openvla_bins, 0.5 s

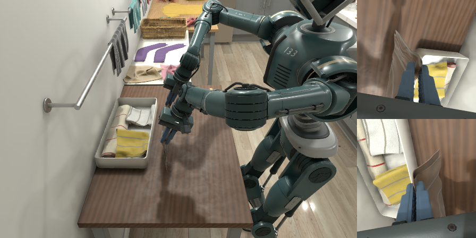R -42 -71 1159, -40 73 55, 91 33 24, 3. L -47 75 967, -40 73 55, -91 -33 -24, 8. Base. Camera 819, -2 -80 -61

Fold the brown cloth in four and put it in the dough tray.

128 128 128 128 128 128 10 128 128 128 128 128 128 11 128 128 128
